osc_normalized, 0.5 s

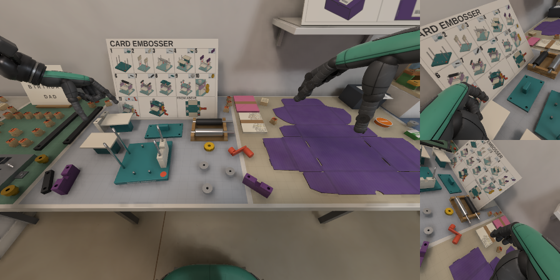R 430 -228 229, 0 0 -100, 87 49 0, 96, tips 15 -12 123, 21 106 124, 4 106 125, -13 107 122, -28 104 102. L 590 355 126, -19 -36 -91, -89 46 1, 64, tips 15 7 124, 15 -100 125, 6 -44 74, -10 -40 66, -22 -39 60. Base. Head 0 32. Camera 200 0 384, 69 0 -72, 0 -100 0

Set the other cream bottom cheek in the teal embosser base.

[0.000, 0.000, 0.000, 0.000, 0.000, 0.000, -1.00, 0.000, 0.000, 0.000, 0.000, 0.000, 0.000, 0.000, 0.000, 0.000, 0.000, 0.000, 0.000, 0.000, 0.000, 0.000, 0.240, 0.401, -0.184, -0.024, 0.011, 0.521, -0.33, 0.000, 0.000, 0.000, 0.000, 0.000, 0.000, 0.000, 0.000, 0.000, 0.000, 0.000, 0.000, 0.000, 0.000, 0.000, 0.000, 0.000, 0.000, 0.000, 0.000]
